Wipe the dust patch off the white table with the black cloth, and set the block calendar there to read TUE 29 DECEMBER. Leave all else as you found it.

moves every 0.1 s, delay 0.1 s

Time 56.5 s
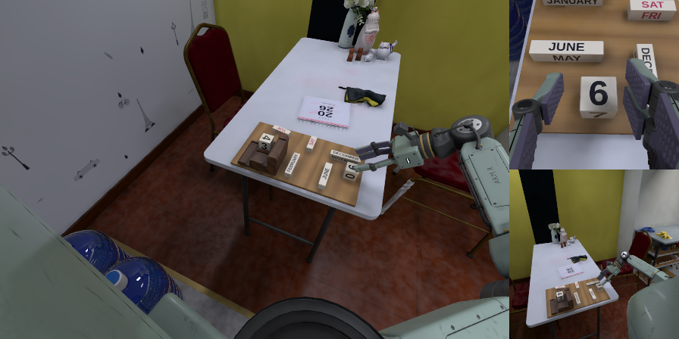C548 R584627370428561532541500591054e597593266 E533549

R513504494506500513500
hold
R499499501
R499500501499500500500
hold
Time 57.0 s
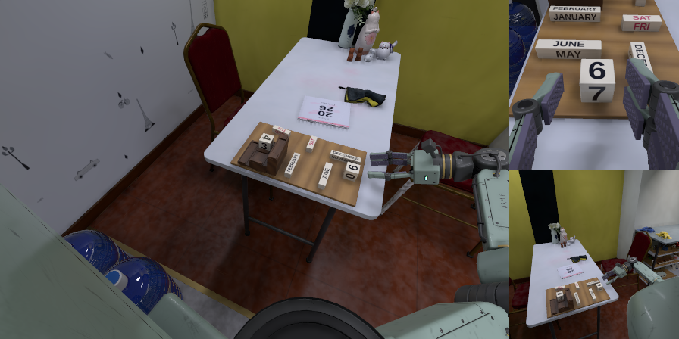C548 R591629367418542538541499591054e595601267 E533549

R500500500
R499501500
R493508504
R487516509
R483520510
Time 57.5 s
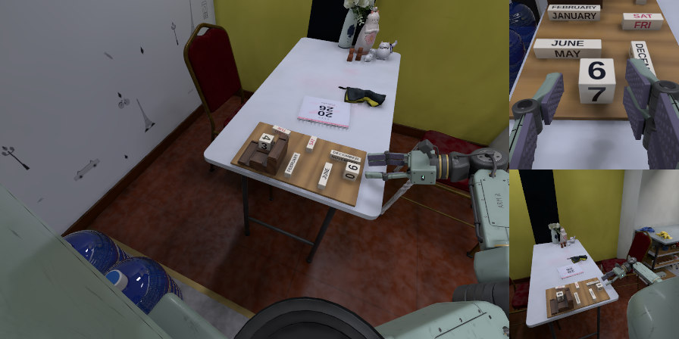C548 R589631369417542537541500591054e595602267 E533549

R484519508
R488514506
R491510504
R495506502
hold
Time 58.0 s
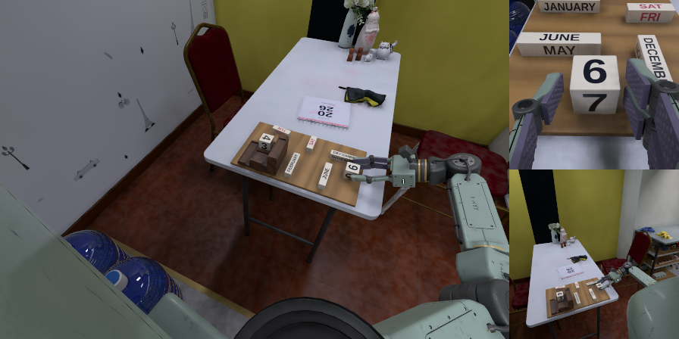C548 R582639372417542537541500591054e593607269 E533549

hold
R500500500500500500477
hold
hold
hold
hold
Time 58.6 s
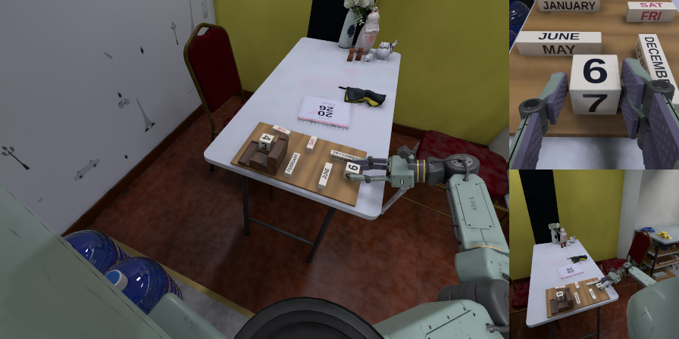C548 R582639372417542538541500591043e592607269 E533549

hold
hold
hold
R500498500
R500492500
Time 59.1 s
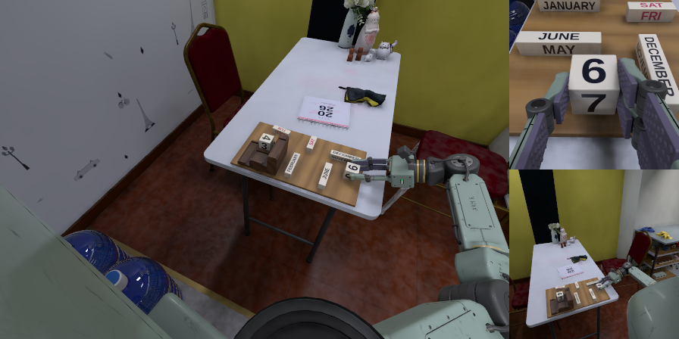C548 R582639372417542537541500591039e592607269 E533549

R500483500
R501475500
R500472500
R500481500
R500492500
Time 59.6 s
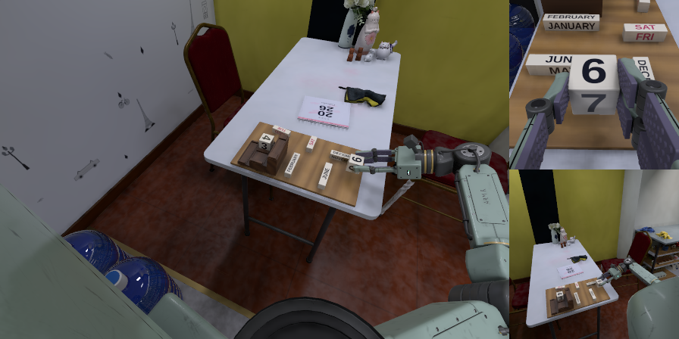C548 R582628372418543537541500591039e594602267 E533549

hold
hold
R489492502498500496500
R476483505496500491500
R463476507493500483500e510465496
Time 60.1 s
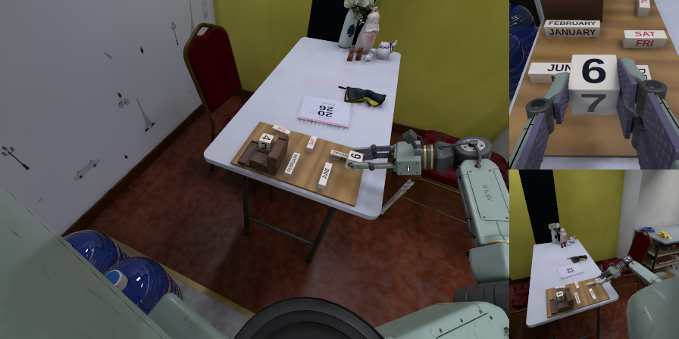C548 R579626373419546537541500591039e595601267 E533549

R454474509490500477500e509449504
R449475510488500474500e504439516
R444475511488500474500e496435528
R444479511489500475500e487437537
R442481512489500476500e477438544
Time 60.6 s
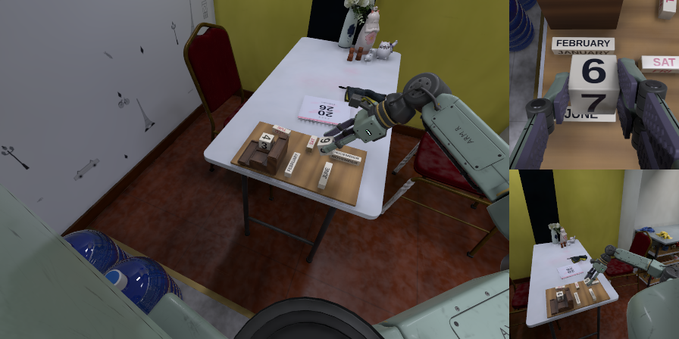C548 R551612379450584522541500591039e595568276 E533549

R441485512489500475500
R442491512489500475500
R441496512488499474500e444463562
R441503512488500472500e434481567
R446515511487500470500e425494565
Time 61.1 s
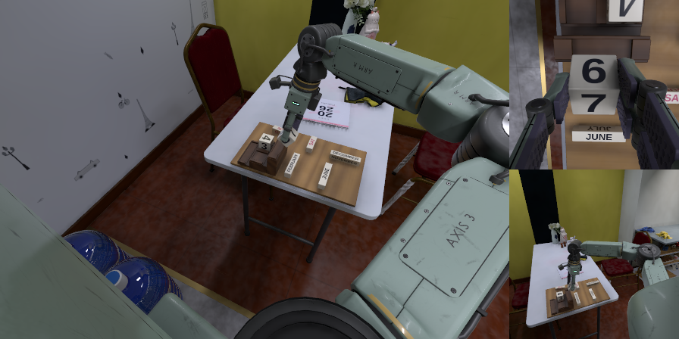C548 R523608384490599504541501591039e577548300 E533549

R453525509487500471500
R464529507490499477500
R478529504494499484500
R490529501497500492500
R497526500
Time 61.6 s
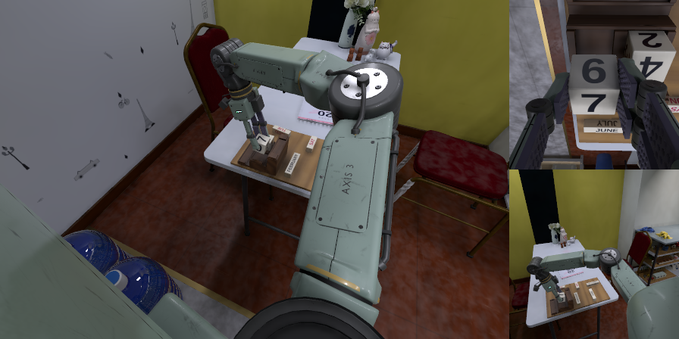C548 R504621388531594486541500591039e542550326 E533549

R500517500
hold
hold
hold
R500501500500499500500
R500502500501499501500
